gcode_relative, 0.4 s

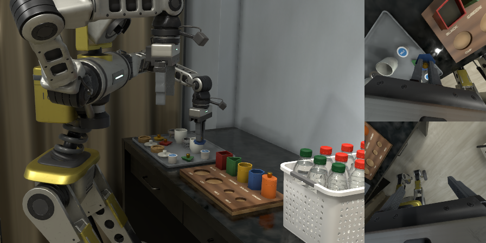R 304 -265 392, 0 0 -100, 0 -100 0, 110. L 326 366 114, 0 1 -100, -35 -94 0, 15. Base. Camera 485 -1259 576, -14 96 -24, 99 14 2

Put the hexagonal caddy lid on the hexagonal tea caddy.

T2 G91 G1 X62.4 Y-70.3 Z12.2 A-0.3 B-0.1 C-6.1 S10.9
